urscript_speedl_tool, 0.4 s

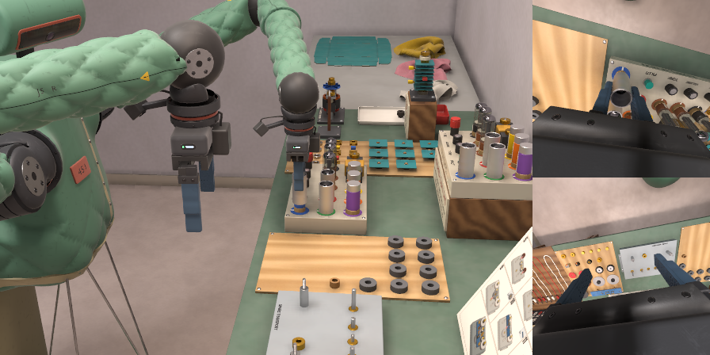R -103 446 879, 0 100 0, 7 0 100, 110. L 56 685 1439, 0 100 0, 13 0 99, 32. Base. Camera 793, -1 42 91, 100 3 0

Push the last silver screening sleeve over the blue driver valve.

speedl(in_tool([0.001, 0.000, 0.000, 0.00, 0.00, 0.00]), a=5) # right
rq_move(0) # right
speedl(in_tool([0.000, 0.000, 0.036, 0.00, 0.00, 0.00]), a=5) # left
rq_move(255) # left
set_base([0.000, 0.000, 0.000])
